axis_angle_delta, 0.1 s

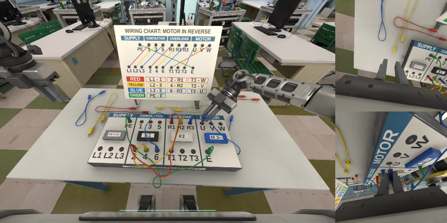R 418 -169 95, -41 62 -67, -83 -55 -1, 12. L 411 400 217, -1 0 -100, 0 -100 0, 21. Base. Head 0 50. Camera 117 0 494, 64 0 -77, 0 -100 0

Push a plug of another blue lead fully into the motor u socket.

right position: 0.0 0.0 0.0; gripper: 0.0
left position: 0.0 0.0 0.0
head: -0.1 -0.1
